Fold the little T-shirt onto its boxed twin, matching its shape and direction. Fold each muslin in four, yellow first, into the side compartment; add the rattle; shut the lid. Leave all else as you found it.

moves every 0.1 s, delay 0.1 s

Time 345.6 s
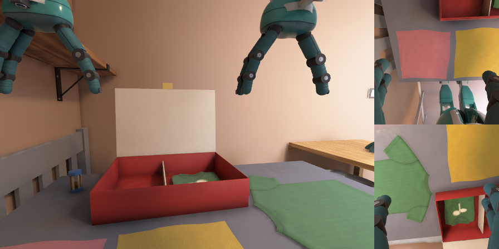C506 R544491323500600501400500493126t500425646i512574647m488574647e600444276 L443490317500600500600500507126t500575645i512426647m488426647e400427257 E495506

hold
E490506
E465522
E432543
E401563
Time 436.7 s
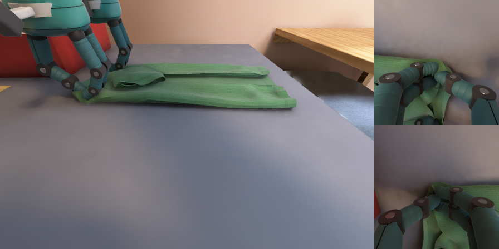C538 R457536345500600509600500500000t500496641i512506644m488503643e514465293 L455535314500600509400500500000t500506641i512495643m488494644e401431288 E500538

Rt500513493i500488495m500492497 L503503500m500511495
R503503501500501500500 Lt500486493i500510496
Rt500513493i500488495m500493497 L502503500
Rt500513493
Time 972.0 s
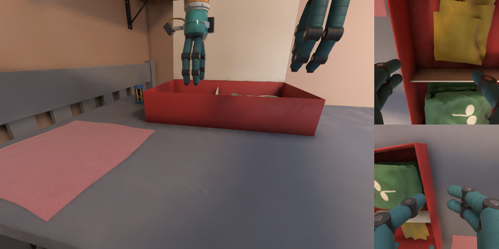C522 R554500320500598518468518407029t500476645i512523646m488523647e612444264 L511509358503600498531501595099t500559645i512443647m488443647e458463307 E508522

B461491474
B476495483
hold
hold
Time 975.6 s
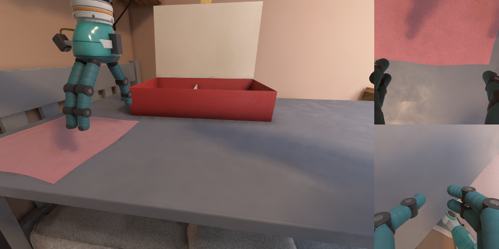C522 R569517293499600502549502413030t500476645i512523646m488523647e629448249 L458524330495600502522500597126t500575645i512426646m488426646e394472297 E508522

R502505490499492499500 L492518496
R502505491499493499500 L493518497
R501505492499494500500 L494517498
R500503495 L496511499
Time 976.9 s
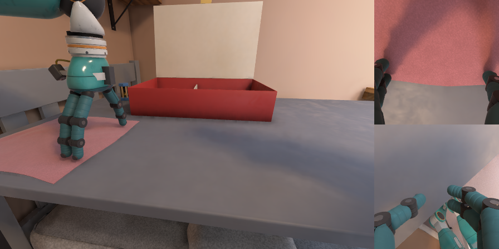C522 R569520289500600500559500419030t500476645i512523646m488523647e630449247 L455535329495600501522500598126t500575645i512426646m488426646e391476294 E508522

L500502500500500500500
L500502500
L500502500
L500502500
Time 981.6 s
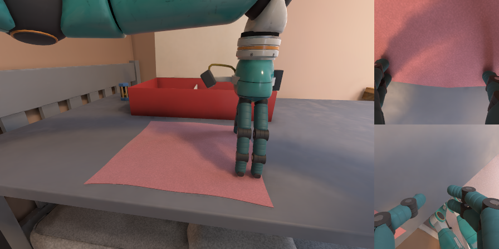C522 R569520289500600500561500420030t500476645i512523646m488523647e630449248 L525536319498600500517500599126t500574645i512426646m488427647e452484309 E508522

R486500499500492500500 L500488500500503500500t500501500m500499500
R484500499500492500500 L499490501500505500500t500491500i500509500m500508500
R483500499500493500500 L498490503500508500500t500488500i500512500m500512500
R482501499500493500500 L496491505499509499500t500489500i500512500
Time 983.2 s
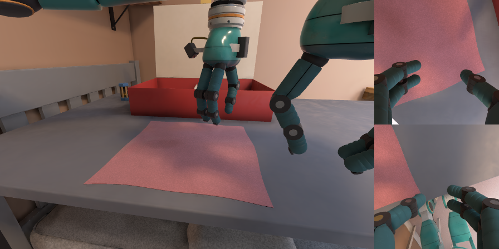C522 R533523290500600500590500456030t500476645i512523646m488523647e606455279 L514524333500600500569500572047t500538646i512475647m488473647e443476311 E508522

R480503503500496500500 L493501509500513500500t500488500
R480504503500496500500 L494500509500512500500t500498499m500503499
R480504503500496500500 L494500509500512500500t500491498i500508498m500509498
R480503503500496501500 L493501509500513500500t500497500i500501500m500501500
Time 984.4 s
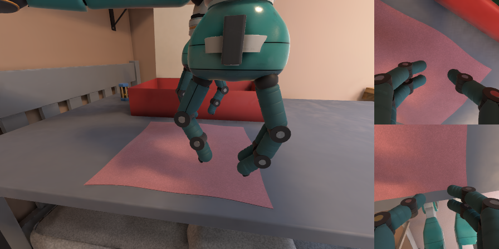C522 R510527293500600500596499472030t500476645i512523646m488523647e582459291 L507526342500600500597500526029t500524645i512478647m488477647e439474311 E508522

R485504503500497500500 L496503507500511500500
R486504502500496500500 L495503507500511500500
R487503502501496500500 L496504506500510500500
R487504502500497500500 L497505506500510500500
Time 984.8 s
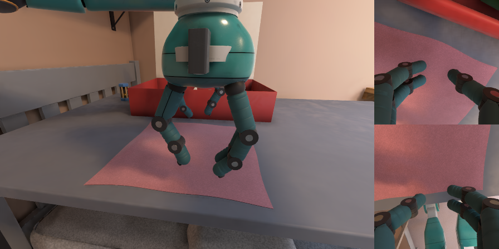C522 R502529294500600500598500478030t500476645i512523646m488523647e576460293 L505527345500600499600500508030t500524645i512478647m488477647e439474311 E508522

R488504503500497500500 L497505505500510500500
R489504503500497500500 L497504505500509500500
R489503502500497500500 L497504505501509500500
R490503502500497501500 L497504505501509500500
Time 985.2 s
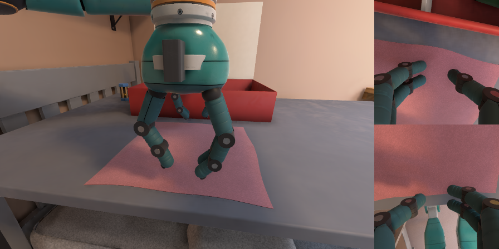C522 R498530295500600500598499482030t500476645i512523646m488523647e571462294 L504529347500600499600500496030t500524645i512478647m488477647e439475311 E508522

R491503502 L497505505500508500500
R493503502500498500500 L499504504500506500500
hold
L500500500
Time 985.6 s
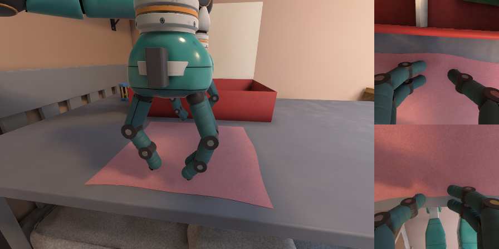C522 R494531296500600499599500486030t500476645i512523646m488523647e568463295 L503531349500600500599500485030t500524645i512478647m488477647e439475311 E508522

hold
hold
hold
R499502501 L500502500
R499505502 L500504500
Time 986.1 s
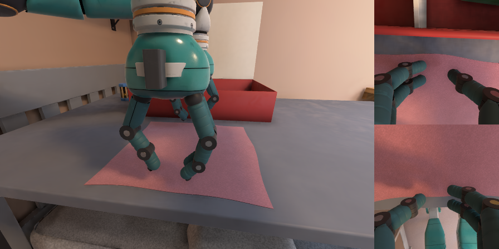C522 R495531296500600500599500486030t500476645i512523646m488523647e568463295 L503531349500600500599500485030t500524645i512478647m488477647e439475310 E508522

R499507503501501500500 L500507500
R499508503 L500507500
R498508503 L500507500500501500500
R498506503 L500505500
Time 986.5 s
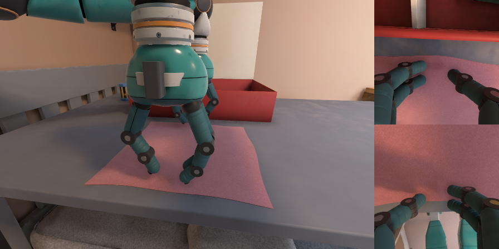C522 R494535297500600500599500485030t500476645i512523646m488523647e567465295 L503533349500600500599500485030t500524645i512478647m488477647e439477310 E508522

R499503501 L500503500
R500501500
hold
hold
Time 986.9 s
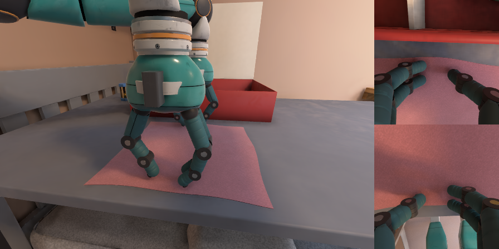C522 R494536298500600500599500485030t500476645i512523646m488523647e567465295 L503534349500600500599500484030t500524645i512478647m488477647e439477310 E508522

R500501500 L500501500
R500502500 L500502500
R500503500 L500503500
R500503500 L500504500
R500503500 L500504500
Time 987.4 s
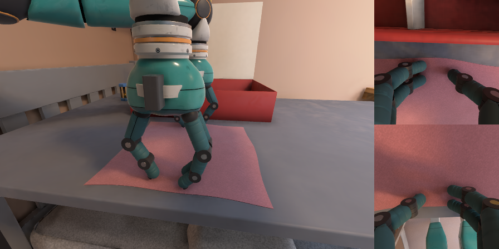C522 R494537298500600500599500485030t500476645i512523646m488523647e567466295 L503535349500600500599500484029t500524645i512478646m488477647e439477310 E508522

R500504500 L500505500i500499500
R500504501
R500505501 L500504500m500499500
R500504501 Li500499501
hold
R500503501500500501500t500502500 Lt500498500i500500501m500501500
Rt500506498i500496499m500496499 L501503500t500493498i500504499m500505499
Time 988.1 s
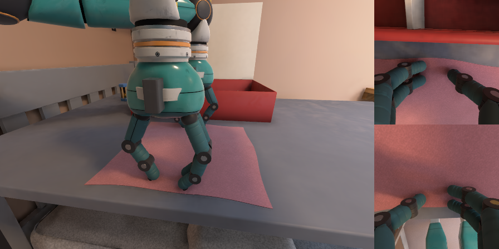C522 R494537298500600500599500485029t500476645i512523646m488523646e567466295 L503535349500600500599500485030t500524645i512477646m488477646e440477310 E508522

R499503501t500512496i500491498m500491498 Lt500488496i500508498m500509498
R498503501t500519493i500485496m500485496 L502503500t500481493i500515496m500515496
R498502500t500519492i500484495m500484495 L502503499t500481492i500516495m500516495
R498501500i500488496m500488496 L502502499t500487495
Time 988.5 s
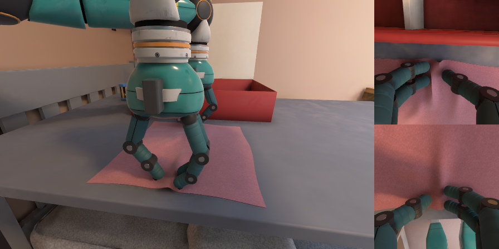C522 R493538298500600500599500485000t500494639i512510643m488510643e566467295 L504536349500600500599500485000t500506639i512490643m488490643e440478310 E508522

R499501500t500503501i500495500m500495500 L502501500t500494499i500507499m500507499
R499502500t500485508i500510505m500510505 L502501500t500500502i500502501m500502501
R499503500t500486508i500509505m500509505 L502503500t500502502i500501501m500501501
R498504501i500510504m500510504 Lt500503503i500500501m500500501
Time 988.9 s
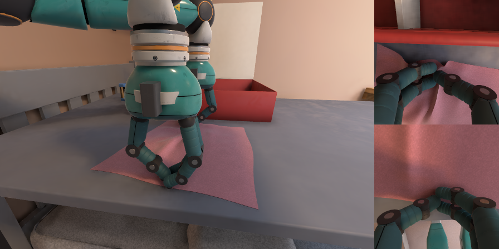C522 R492538298499600501599501485000t500492642i512508643m488508643e566467295 L504536349500600500599500484000t500504640i512492643m488492644e441478310 E508522

Rt500493503i500506503m500506503 L501504500m500499501
R499505500t500493503i500506503m500506503 L502504500t500505503i500497502m500497502
R499505500t500497502i500504502m500503502 Lt500506503i500495503m500496503
R499504500t500504499i500498500m500498500 L501504500t500502501i500498501m500499501
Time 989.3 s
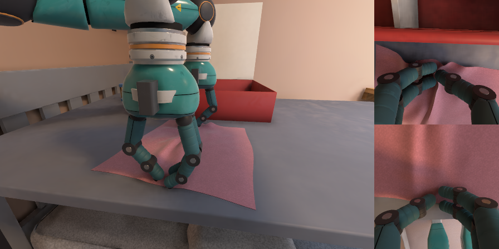C522 R492538298499600501599501485004t500490643i512511645m488511645e565467295 L505536349500600500599500484000t500508643i512491644m488491644e441478310 E508522

R499504501t500511495i500492497m500492497 L501505500t500496499i500503500m500503500
R498503501t500517492i500487495m500487495 L501505500t500490495i500507497m500508497
Rt500515492i500488495m500488495 L501504500t500485493i500511496m500512496
R499502500t500511495 L501503500t500486493i500511496m500511496
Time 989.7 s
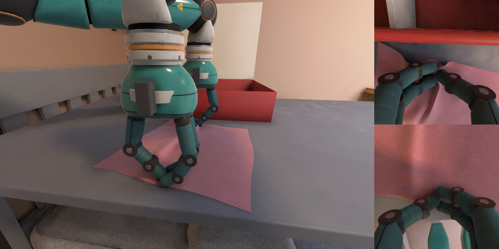C522 R491538298500600500599500485000t500498640i512505643m488505643e565467295 L506536349500600500599500484000t500506642i512493644m488493644e442478310 E508522

R498502500t500506498i500494499m500494499 L502503499t500485492m500511495
Rt500494506i500503504m500503504 Lt500485492i500512495m500512495
Rt500495505 L501504500
Rt500497504i500501503m500501503
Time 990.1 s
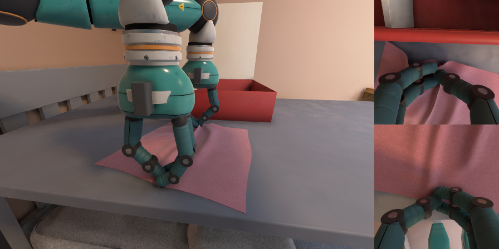C522 R490538298499600501599501485000t500497643i512505645m488505645e564467295 L506536349500600500599500485000t500505642i512493644m488494644e442478310 E508522

R500504500t500500503i500499502m500499502 Lt500485492
Rt500501502i500498501m500498501 Li500513495
R500504500t500501501i500497501m500497501
Ri500496500m500496500
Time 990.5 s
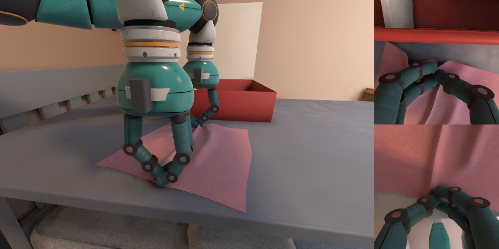C522 R490537298499600501599501485000t500498645i512505647m488505647e564467295 L506536349500600500599500485000t500505642i512493644m488494644e442478310 E508522

R501504500i500495500m500495500 Lt500484491
Rt500506497i500495497m500494497 Lm500512494
Rt500515492i500488494m500488494
Rt500523486i500482490m500482490
hold
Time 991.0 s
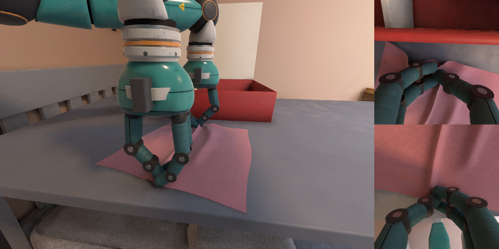C522 R490537298499600501599501485000t500500644i512502646m488503646e564467295 L506536349500600500599500485000t500505642i512493644m488494644e442478310 E508522

hold
L500504500
R500502501
R500498501
R500493500t500518488i500486492m500484491
R500490500t500507494i500495496m500494495
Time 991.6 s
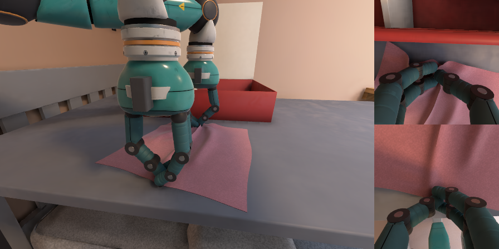C522 R491535298500600501599501485000t500501644i512502646m488503646e564466295 L506536349500600500599500485000t500505642i512493644m488494644e442478310 E508522

R500491501500501500500t500487500i500511500m500510499
R500494501500503499500t500477502i500518501m500514500
R500497501500505499500t500480502i500516501m500520501
R499498501499505499500t500483502i500515502m500515502
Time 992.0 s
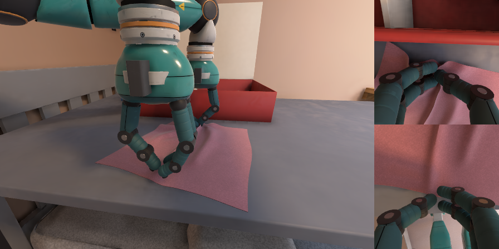C522 R491533298500600501598500481015t500483645i512515646m488515646e564464295 L506536349500600500599500485000t500505642i512493644m488494644e442478310 E508522

R499499502499505498500i500509501
R499499503500506498500
R500499503500506498500
R500499503500505499500
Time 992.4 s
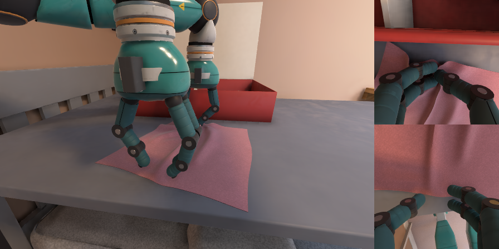C522 R490532299503600500596497473031t500475645i512524647m488523647e562464296 L506536349500600500599500485000t500505642i512493644m488494644e442478310 E508522

R499500503499505499500
R499500504499505499500
R499500505500505499500
R499501504500504499500
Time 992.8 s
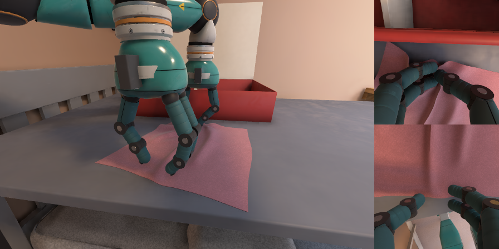C522 R490532301504600499594496465032t500475645i512524647m488523647e561463296 L506536349500600500599500485000t500505642i512493644m488494644e442478310 E508522

R499503504500503499500
R500506505
R500508505
R500506504
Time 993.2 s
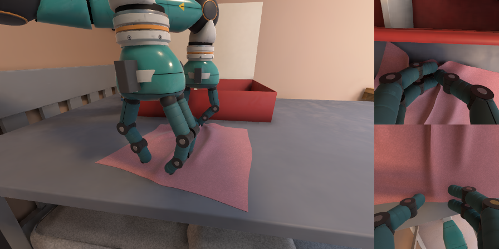C522 R490534303505600499593495463032t500475645i512524647m488523647e560465296 L506536349500600500599500485000t500505642i512493644m488494644e442478310 E508522

hold
hold
hold
R500503501
R500506502
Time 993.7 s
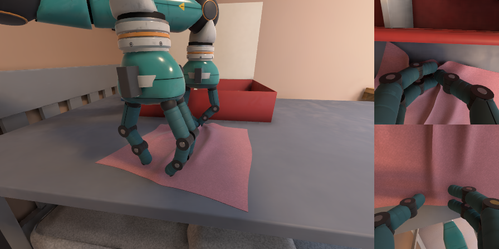C522 R490535303505600499593495463032t500475645i512524647m488523647e560465296 L506536349500600500599500485000t500505642i512493644m488494644e442478310 E508522

R501507501
R501506501
R500505500
R501505500
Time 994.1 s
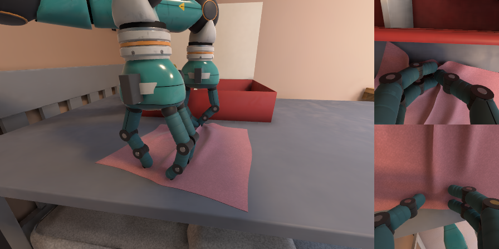C522 R490537304505600499593495463031t500476645i512524647m488523647e560466296 L506536349500600500599500485000t500505642i512493644m488494644e442478310 E508522

hold
R501504500
hold
Rt500499501i500499500m500499500
Rt500501500i500498499m500498499
Rt500505499i500495499m500495499
R500503500t500500501i500498500m500499500
Rt500507499i500494499m500494499
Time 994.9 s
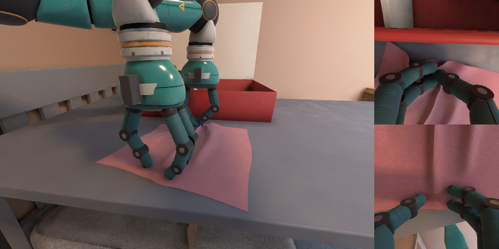C522 R489537304505600499593496463025t500478644i512521646m488520646e560466296 L506536349500600500599500485000t500505642i512493644m488494644e442478310 E508522

R500503500t500500501i500500501m500500501
R501504500t500504499i500495499m500496499
Rt500497501i500501500m500501500
R501504500t500502500i500497499m500497499
Rt500506499i500494499m500494499
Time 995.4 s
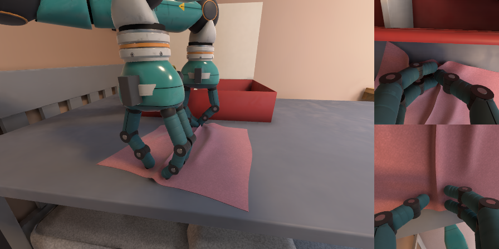C522 R489537304505600499593495463020t500481644i512518646m488518646e559466296 L506536349500600500599500485000t500505642i512493644m488494644e442478310 E508522

Rt500509498i500492498m500492498
R500503501t500515495i500488496m500488496
R500503501t500511496
Rt500504499i500495499m500496499
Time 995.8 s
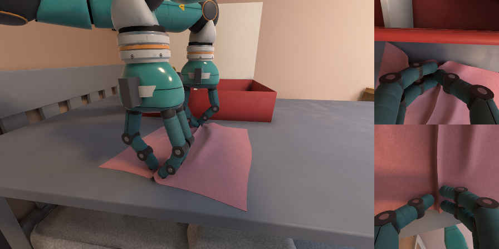C522 R489538304505600499593495463000t500494640i512507643m488507643e559467296 L506536349500600500599500485000t500505642i512493644m488494644e442478310 E508522

R500502500t500498502i500500501m500500501
R500503500t500496503i500502502m500502502
Rt500495503i500503502m500503502
Rt500494503i500503502m500503502
Rt500494503i500504502m500504502
R500504501t500494503i500504502m500504502
Rt500493503i500506502m500506502
R500504501t500491504i500507503m500507503
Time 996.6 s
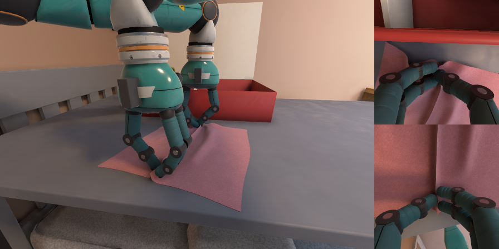C522 R489538304505600499593495463000t500492642i512509644m488509644e559467296 L506536349500600500599500485000t500505642i512493644m488494644e442478310 E508522

R500504500t500493503i500506502m500505502
R500504500t500492504i500505503m500505503
R500504500
Rt500497502i500501501m500501501
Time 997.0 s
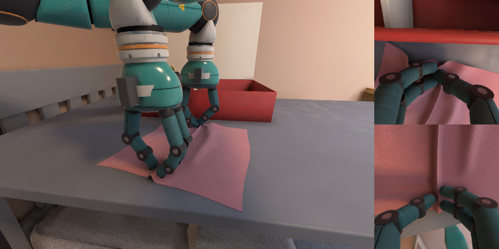C522 R489537304505600499593495463007t500489644i512513646m488513646e559467296 L506536349500600500599500485000t500505642i512493644m488494644e442478310 E508522

R500504501t500504499i500495499m500496499
Rt500511496i500490496m500491496
R499504501t500514494i500487495m500488495
Rt500515492i500487494m500487494
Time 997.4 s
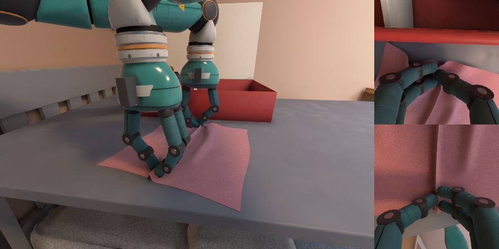C522 R488538304505600499593495463000t500495642i512507644m488507644e558467296 L506536349500600500599500485000t500505642i512493644m488494644e442478310 E508522

Rt500512494m500489496
R499503500i500490496m500490496
Rt500510495i500491497m500492497
R500504500
Rt500509496i500492497m500493498
Rt500513493i500489495m500489496
R499503501t500514492i500488495m500488495
hold
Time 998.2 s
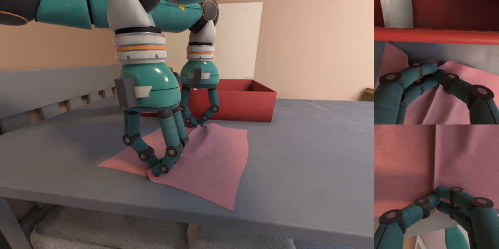C522 R488538304505600499593495463000t500496642i512506644m488506644e558467296 L506536349500600500599500485000t500505642i512493644m488494644e442478310 E508522

Rt500514492
R500504500i500488495
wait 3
R500503500
hold
hold
R501500500500499500500 L499500500
R502496499500498501500 L499496500
R503491498500497502500t500515492i500488494m500488495 L498492500
